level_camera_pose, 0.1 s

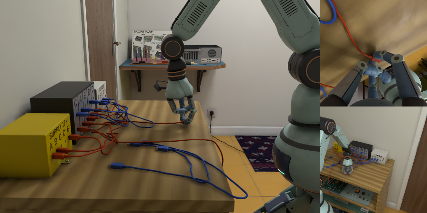R 78 320 995, 16 98 7, 91 -18 38, 18, tips 0 28 101, 11 1 143, -12 2 144. Base. Camera 1160, 0 26 96, 100 1 0
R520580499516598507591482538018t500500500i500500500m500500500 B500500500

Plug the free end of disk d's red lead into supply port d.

R519580489516598506591482537004i481499490m520498489
